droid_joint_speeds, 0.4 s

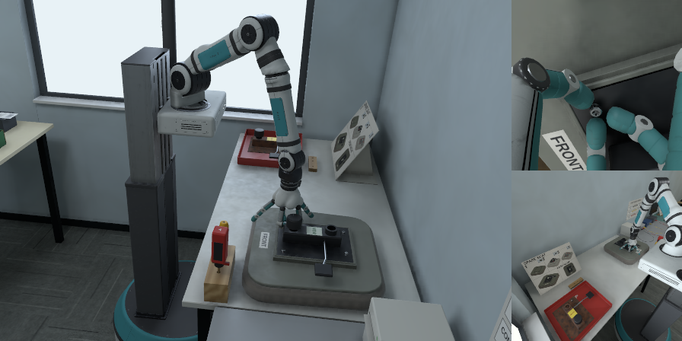R joints 33 50 113 1 18 40, 442 -248 87, 0 0 -100, 28 -96 0, 19, tips 0 -18 133, 104 -34 137, 10 14 132, -10 14 132, -106 -34 135. Torso joints 826. Base. Camera 393 -1548 948, -4 89 -45, 100 8 5

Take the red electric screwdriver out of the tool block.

[0.00, -0.23, 0.10, 0.00, 0.13, 0.00, 0.88, 0.000, 0.000, 0.000, 0.011, -0.004, -0.012, 0.000, 0.000, 0.000, 0.000, 0.000, 0.000, -0.014, -0.004, -0.012, 0.000, 0.000, 0.000, 0.000]
